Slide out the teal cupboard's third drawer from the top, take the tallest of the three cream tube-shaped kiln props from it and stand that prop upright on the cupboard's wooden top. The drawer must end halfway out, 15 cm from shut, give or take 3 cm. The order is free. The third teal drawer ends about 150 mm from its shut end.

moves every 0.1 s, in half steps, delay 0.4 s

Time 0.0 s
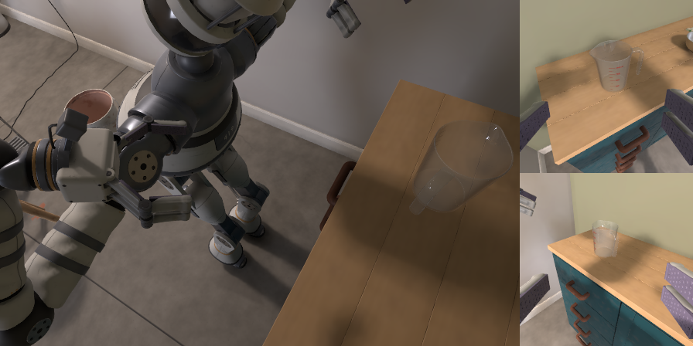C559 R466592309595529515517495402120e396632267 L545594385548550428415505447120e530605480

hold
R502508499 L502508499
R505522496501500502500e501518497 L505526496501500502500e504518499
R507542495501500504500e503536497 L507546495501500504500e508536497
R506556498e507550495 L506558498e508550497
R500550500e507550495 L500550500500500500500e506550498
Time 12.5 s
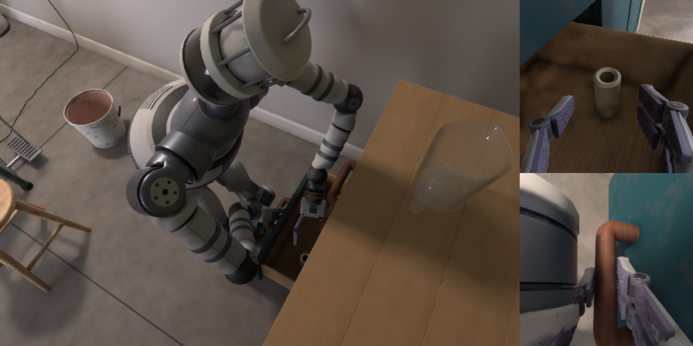C559 R494791380553578534581465453023e471707306 L521776345485556418402500518074e550689425

L492528460
L497516480
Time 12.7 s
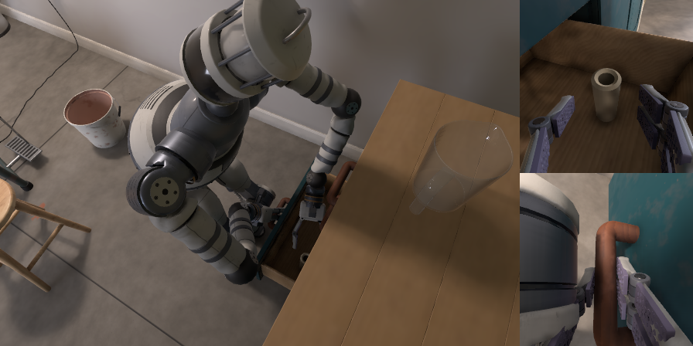C559 R494791380553578534581465453023e471707306 L519780341485556418402500518074e548692421

hold
hold
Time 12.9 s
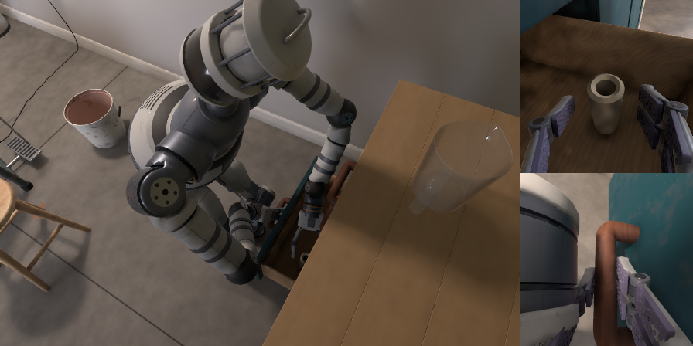C559 R494791380553578534581465453023e471707306 L518784335485556418402500518074e544695415

L500500500500500500460
L500500500500500500460
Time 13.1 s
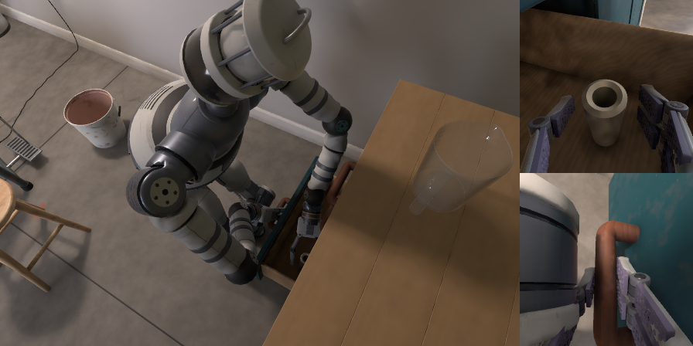C559 R494791380553578534581465453023e471706306 L517787330485556418402500518074e541698411

L500500500500500500460
hold
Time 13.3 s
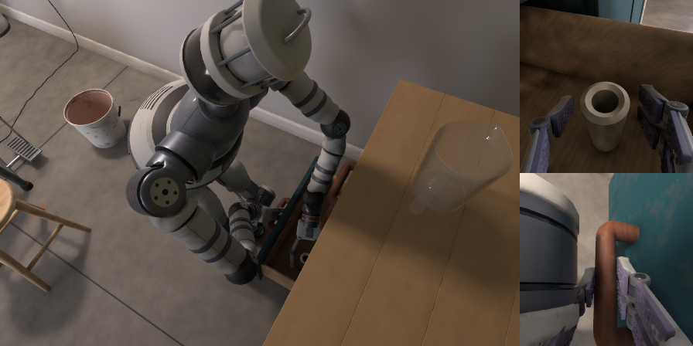C559 R494791380553578534581465453023e471706306 L517787329485556418402500518074e540698410

L500500500500500500460
L500500500500500500460
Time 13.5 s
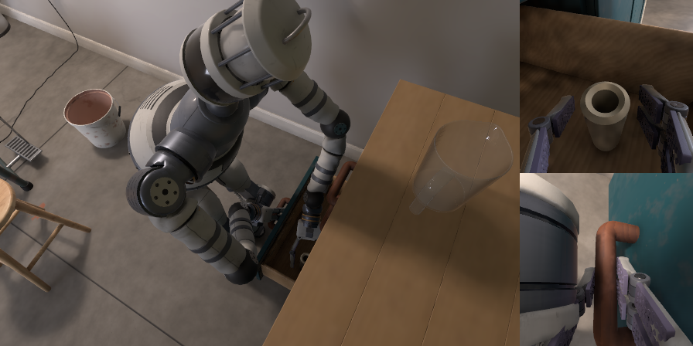C559 R494791380553578534581465453023e471706306 L517787329485556418402500518074e540698410

L500500500500500500490
L500500500500500500490
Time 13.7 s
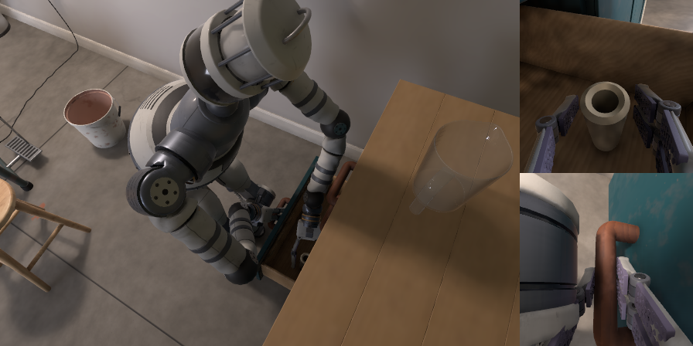C559 R494791380553578534581465453023e471706306 L517787329485556418402500518054e540698410

L500498500500500500490
L500490500
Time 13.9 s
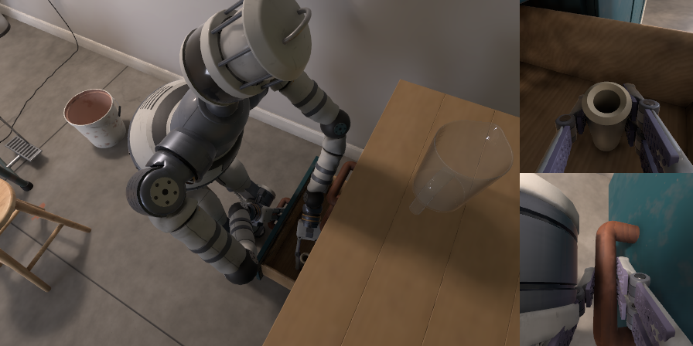C559 R494791380553578534581465453023e471706306 L517787329485556418402500518037e540698410

L498476501
L490456508
L480440516
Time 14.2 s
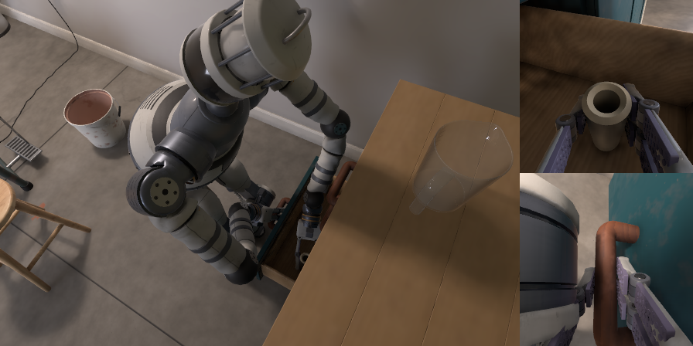C559 R494791380553578534581465453023e471706306 L517787329485556418402500518037e540698410

L469420526
L463406534
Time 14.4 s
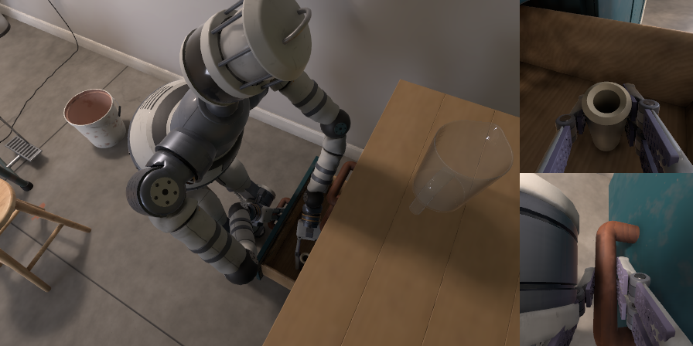C559 R494791380553578534581465453023e471706306 L517787329485556418402500518037e540698410

L465398540
L467396539
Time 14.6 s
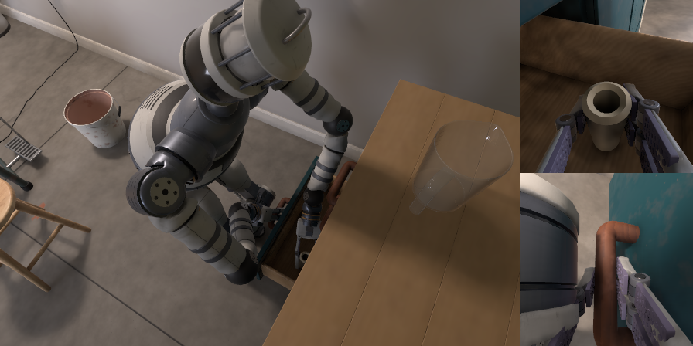C559 R494791380553578534581466453023e471706306 L517784330485556419402500518037e543696412

L469396539
L471398538
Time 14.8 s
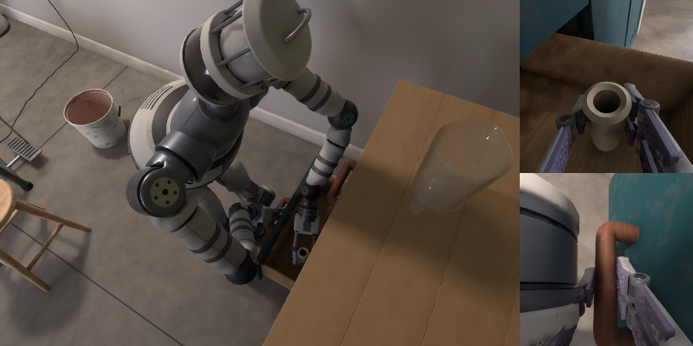C559 R494791380553578534581466453023e471706306 L514777332486556419402500517037e547692415

L474408535
L480422528
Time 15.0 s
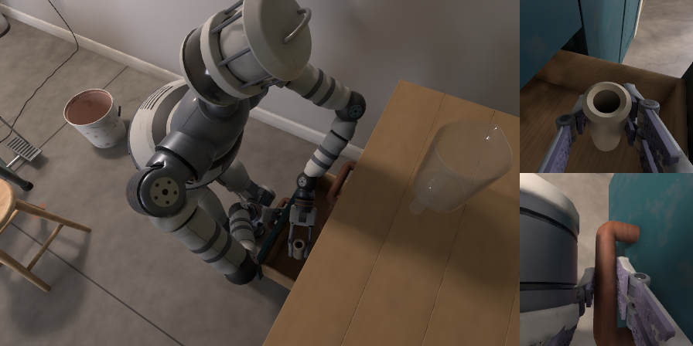C559 R494791380553578534581466453023e471706306 L511769335486556419402500517037e551685416

L487454517
L496478506
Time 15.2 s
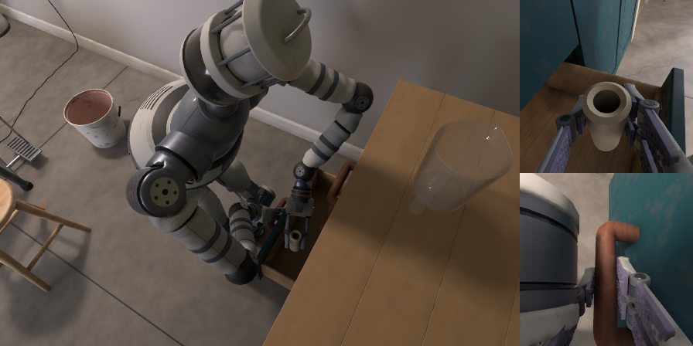C559 R494791380553578534581466453023e471706306 L508757340486556419402500518037e555679418

hold
hold
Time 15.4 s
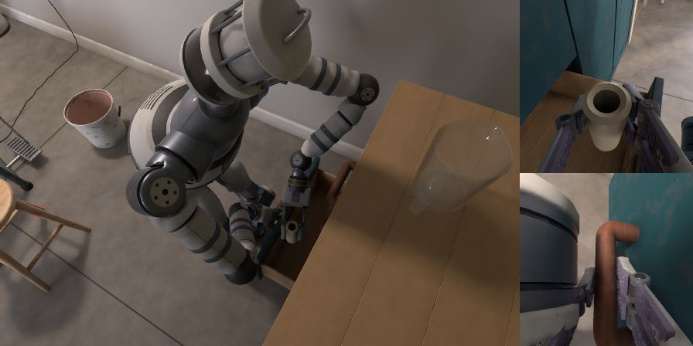C559 R494791380553578534581466453023e471706306 L505748344485556419402500518037e558673419

L500500500
R506502498 L510494509500502500500e503492520
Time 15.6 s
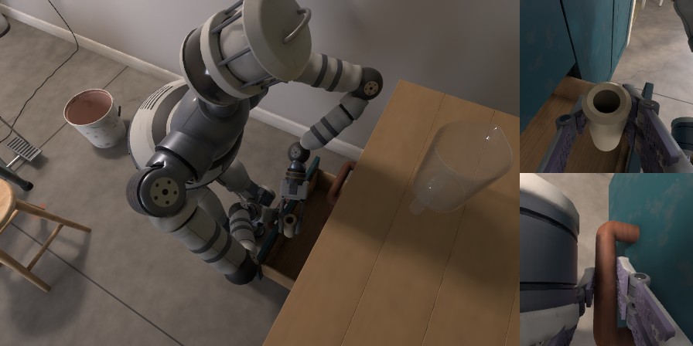C559 R494791380553578534581466453023e471706306 L504743346485556419402500518037e559669420

R516502492 L530486525499508498500e508470548
R530502483 L551468543499516498500e511440585
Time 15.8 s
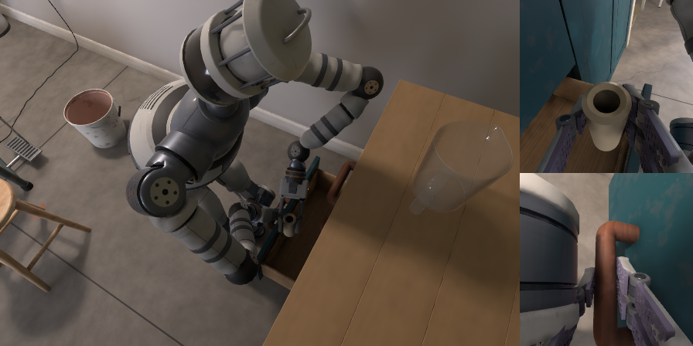C559 R494791380553578534581466453023e471706306 L504742346485556418402500518037e559669420

R546502473 L565448558498520501500e501424623
R548502473 L568430565499520503500e482422653
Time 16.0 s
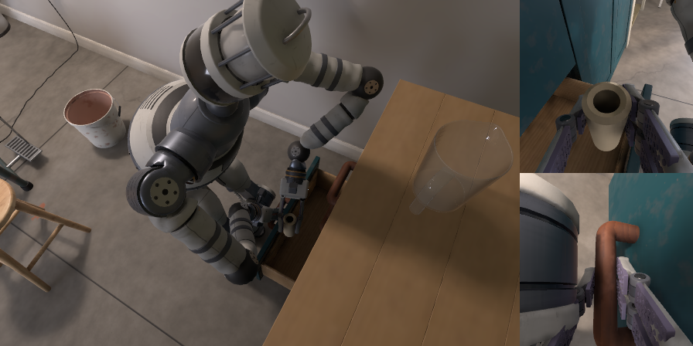C559 R494791380553578534581466453023e471706306 L504742346485556418402500518037e559669420

R543502476 L566420568499518503500
R530502483497500499516 L564418567500514500500
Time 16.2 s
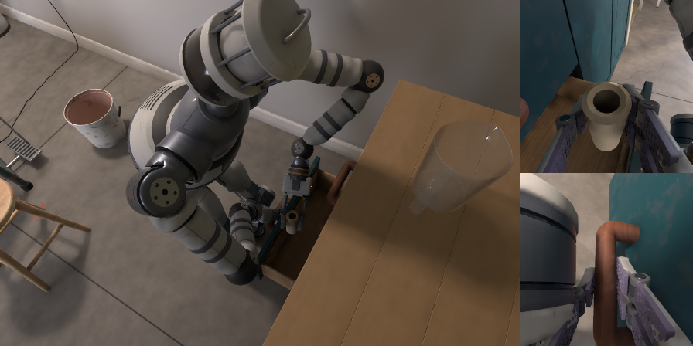C559 R495791379553578535581466453023e471706306 L507740349483556419402501521037e559667424

L564418568501510497500
L560414568
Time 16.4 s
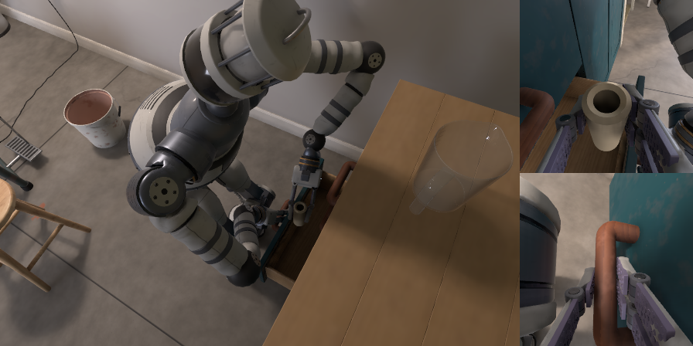C559 R499791377552578535581467453023e473705304 L513735355477555420404500528037e560660435

L552406562
L543398557
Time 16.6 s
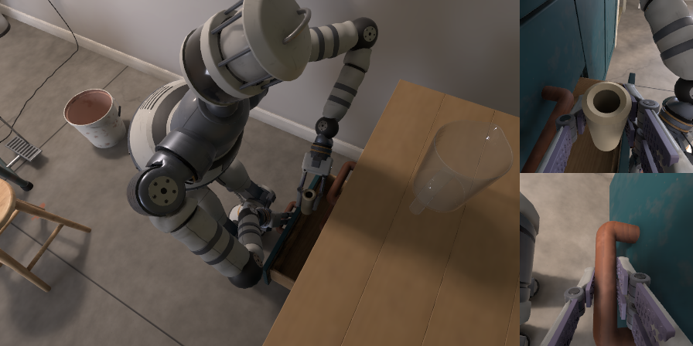C559 R502791375552578535582467453023e474703303 L518729360473555421405499532037e557653451

L537392551498498501500
L535388545499496503500
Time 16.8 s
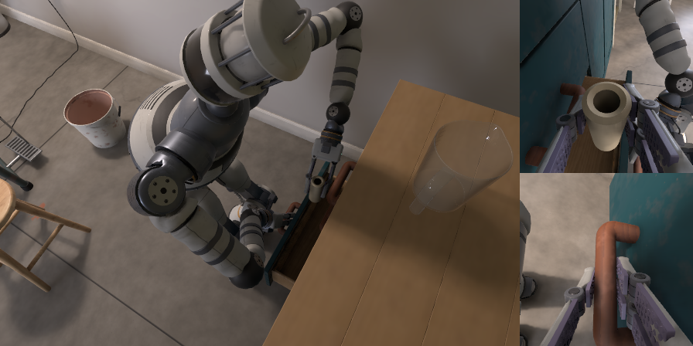C559 R503791374552578535581467453025e475703303 L526719368470556423407500536037e548651466

L532386542499492503500
R496490495 L530386538498490501500
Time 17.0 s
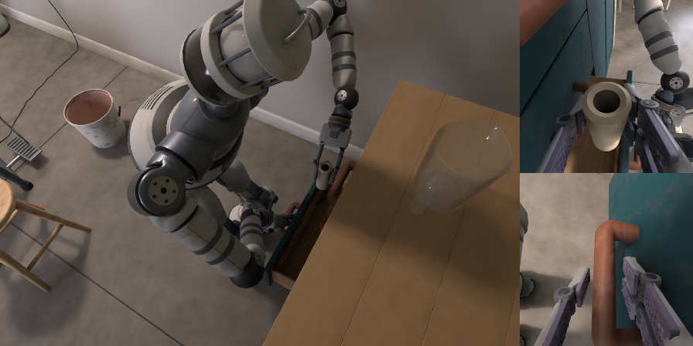C559 R504791374552578535581466453039e475703303 L530710374470556423407501536037e539650477

R485476488 L527384533500486500500
R472458480 L525380529500484500500
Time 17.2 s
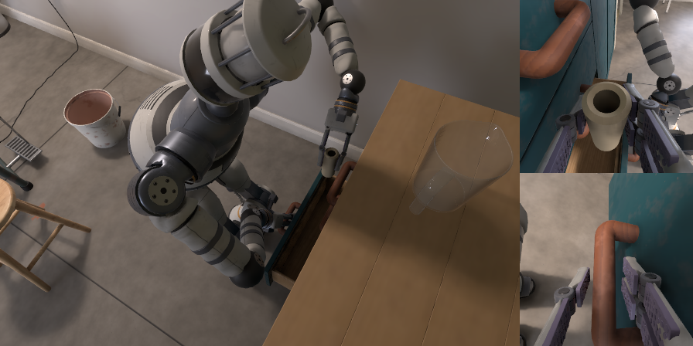C559 R504791374552578534581466453039e475703303 L534699379471556422406501535037e530651484

R464446477e492480454 L521378522498480501500e491494505
R464446477 L521378518498478501500e503484501
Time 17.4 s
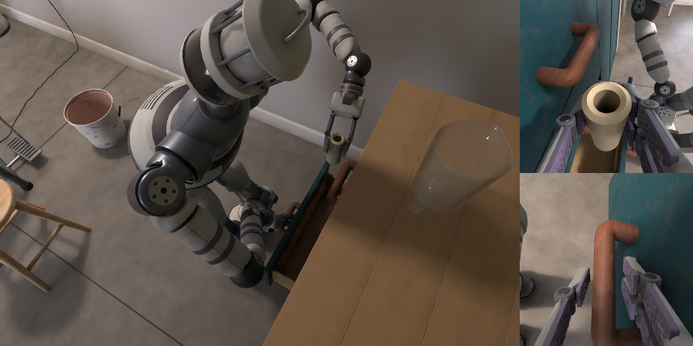C559 R504791374552578534581466453039e475703303 L536691382472556422406500533037e524654488

R468454482 L522376514498476501500e515474495
R478468486 L527374505498472501500e530466489
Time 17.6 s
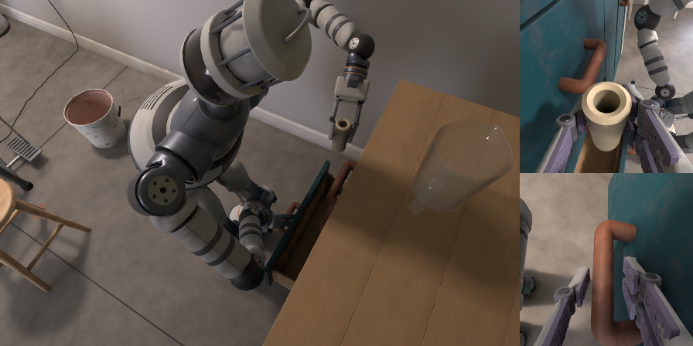C559 R503789373553578534581466453039e475702301 L539680386476556421404500529037e520655490

R489484493 L534376499498468501500e538460482
L546382486498466501500e551452471
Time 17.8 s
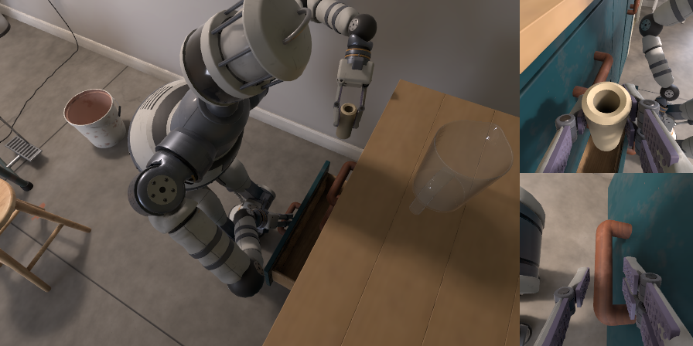C559 R498783370552578534581466453039e475699297 L542666389483556419402501521037e519655491

L559390475498464501500
L573408461498462501500
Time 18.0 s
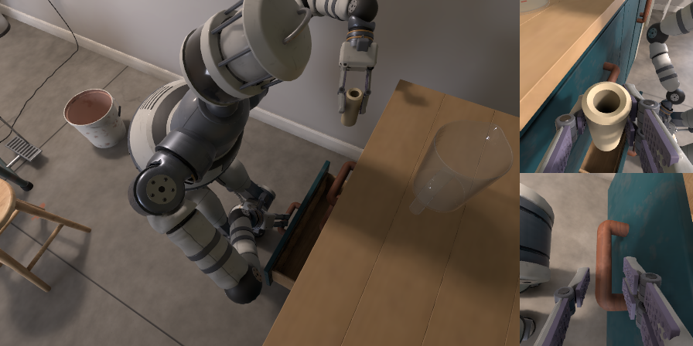C559 R496780369553578534581466453039e474698293 L543657390488557419401501515037e520653490

L587426452497458499500e559446450
L595450445497456497500
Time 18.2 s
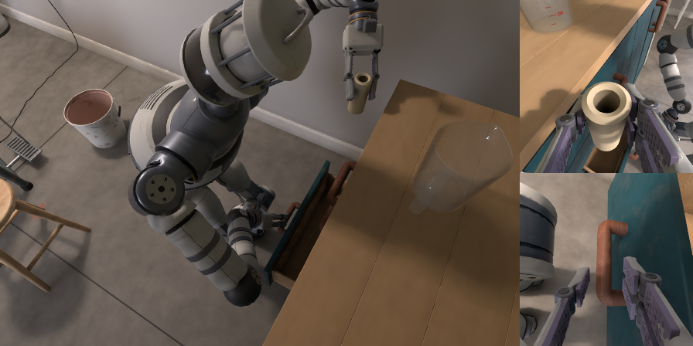C559 R495777368553578534581466453039e474697292 L547643390498557418400500502037e523649489

L595476445497456499500
L583500452497458499500
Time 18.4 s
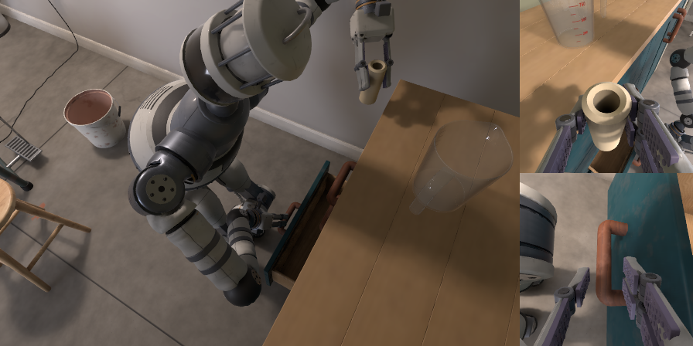C559 R495778368553578534581466453039e474697292 L553633388507557418400500491037e529644485

L563522463497462499500
L541538477499470498500
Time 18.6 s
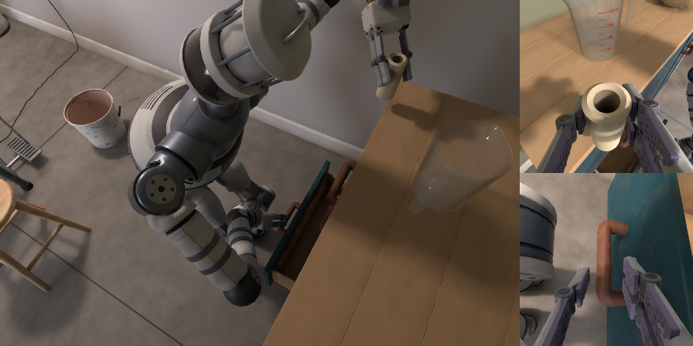C559 R495777368553578534581466453039e474697292 L559628384516557419402500481037e535638480

L523546488
L511546494
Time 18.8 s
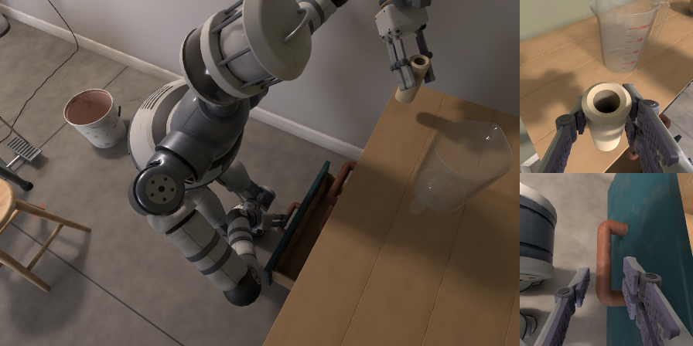C559 R495778368553578534581466453039e474697292 L571625378529557423407500464037e540634475

L504538499
L501524497
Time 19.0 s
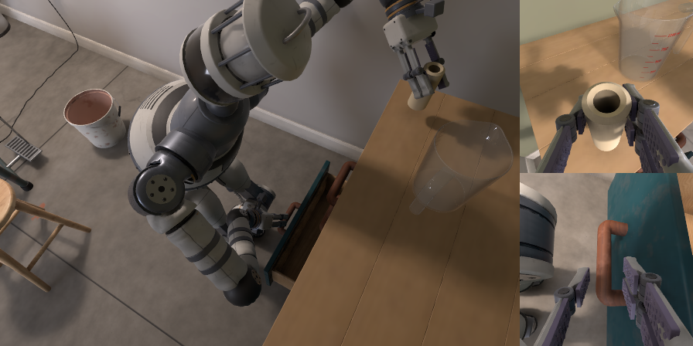C559 R495778368553578534581466453039e474697292 L576627374539556427412500453037e542632472

hold
L500504500
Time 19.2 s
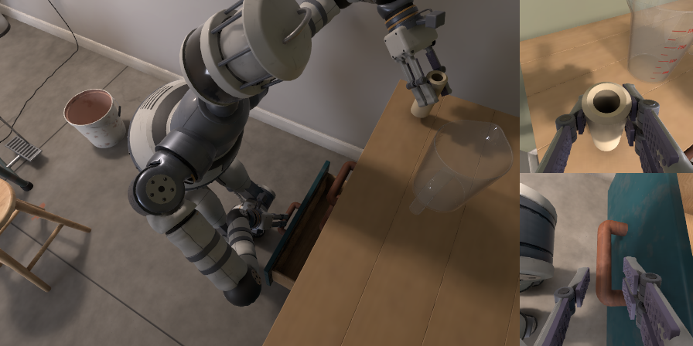C559 R495778368553578534581466453039e474697292 L578632373542556429414500449037e542633471

hold
hold
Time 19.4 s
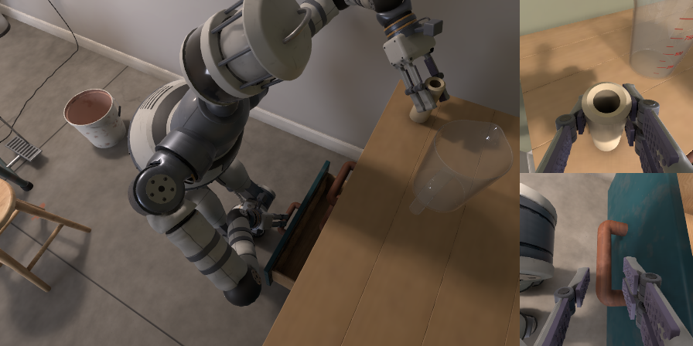C559 R495778368553578534581466453039e474697292 L579635373542556429414500449037e542635472

L500506500500500500540
L500506500500500500540
L500506500500500500540
L499506498503500501540
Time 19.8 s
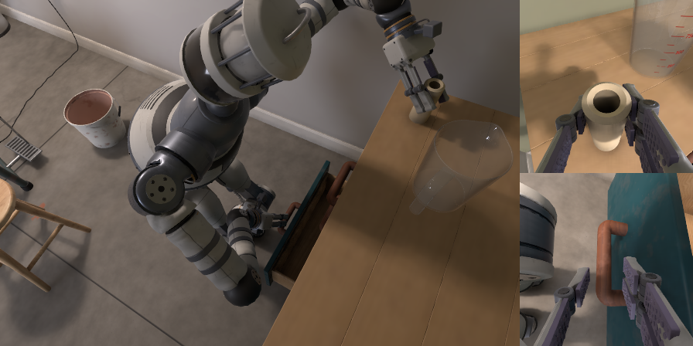C559 R495778368553578534581466453039e473697292 L579635373542556428414500449037e542635473

L499500498500500500536
hold
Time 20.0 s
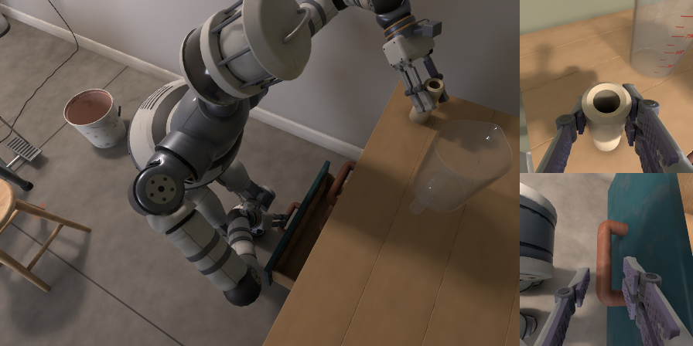C559 R495778368553578534581466453039e473697292 L579635373542556428414500449037e542635473

L500500500500500500500
hold
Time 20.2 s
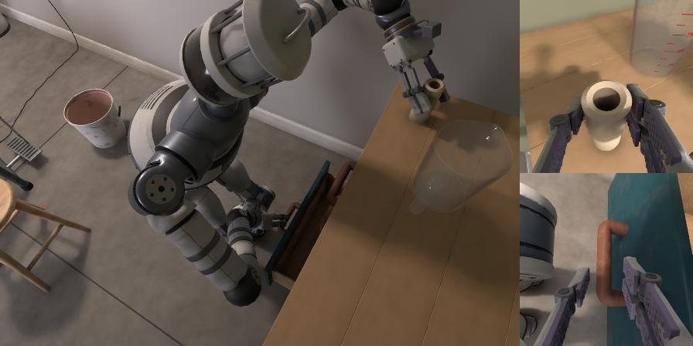C559 R495778368553578534581466453039e473697292 L579636373542555428414500449057e542635473

hold
hold
